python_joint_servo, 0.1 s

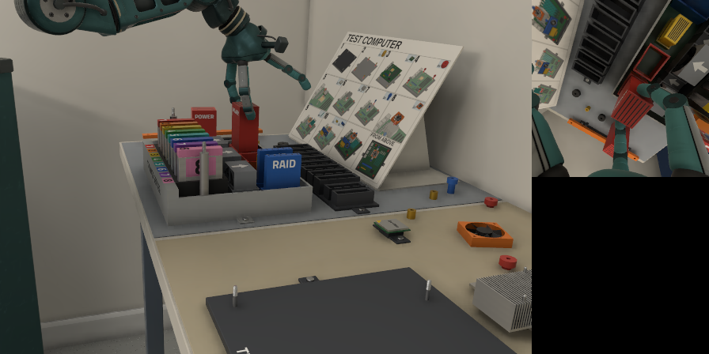R joints 33 0 104 -15 -56 -161, 404 -243 131, 12 -13 -98, -65 74 -18, 111, tips 0 -116 131, 32 19 156, -33 19 156. Torso joints 825. Base. Camera -569 -655 331, 88 35 -32, 37 -93 3
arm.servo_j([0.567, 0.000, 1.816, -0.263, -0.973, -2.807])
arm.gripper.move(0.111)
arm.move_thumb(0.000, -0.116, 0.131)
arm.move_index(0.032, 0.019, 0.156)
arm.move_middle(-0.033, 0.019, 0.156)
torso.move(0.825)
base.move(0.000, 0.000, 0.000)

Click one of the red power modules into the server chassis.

arm.servo_j([0.568, -0.002, 1.772, -0.271, -0.929, -2.793])
arm.gripper.move(0.096)
arm.move_thumb(0.000, -0.116, 0.132)
arm.move_index(0.015, 0.009, 0.151)
arm.move_middle(-0.015, 0.009, 0.151)
